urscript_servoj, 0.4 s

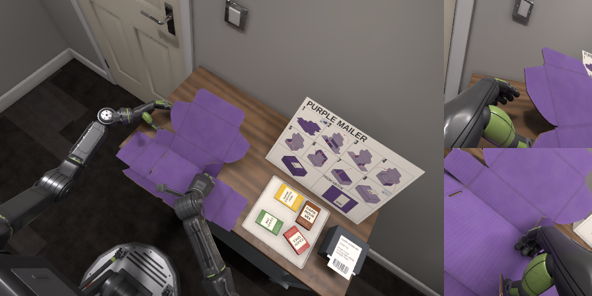R joints 52 27 -59 102 33 -79 51, 526 -62 867, -2 8 -100, 98 17 0, 52, tips 15 12 124, 21 81 125, 3 77 123, -13 83 121, -28 85 109. L joints 38 16 1 56 86 -50 -19, 679 196 904, 26 -86 -44, -93 -11 -34, 80, tips 15 0 125, 21 -94 126, 4 -94 125, -13 -95 122, -27 -94 107. Torso joints 404. Base. Camera 326 -237 1810, 38 19 -91, 57 -82 7
servoj([0.9002, 0.4780, -1.0227, 1.7783, 0.5740, -1.3727, 0.8887]) # right
rq_move(117) # right
set_thumb([0.015, 0.012, 0.124]) # right
set_index([0.021, 0.081, 0.125]) # right
set_middle([0.003, 0.077, 0.123]) # right
set_ring([-0.013, 0.083, 0.121]) # right
set_little([-0.028, 0.085, 0.109]) # right
servoj([0.6670, 0.2794, 0.0105, 0.9799, 1.5049, -0.8736, -0.3256]) # left
rq_move(44) # left
set_thumb([0.015, 0.000, 0.125]) # left
set_index([0.021, -0.094, 0.126]) # left
set_middle([0.004, -0.094, 0.125]) # left
set_ring([-0.013, -0.095, 0.122]) # left
set_little([-0.027, -0.094, 0.107]) # left
set_torso([0.404])
set_base([0.000, 0.000, 0.0000])

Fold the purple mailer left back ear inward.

servoj([0.8888, 0.4760, -1.0275, 1.7548, 0.5763, -1.3494, 0.8779]) # right
rq_move(111) # right
set_thumb([0.015, 0.013, 0.124]) # right
set_index([0.021, 0.082, 0.125]) # right
set_middle([0.004, 0.082, 0.125]) # right
servoj([0.6011, 0.3036, -0.0121, 1.1451, 1.5362, -0.9960, -0.2646]) # left
rq_move(43) # left
set_thumb([0.015, 0.001, 0.124]) # left
set_little([-0.028, -0.096, 0.107]) # left
set_base([0.000, 0.000, 0.0003])
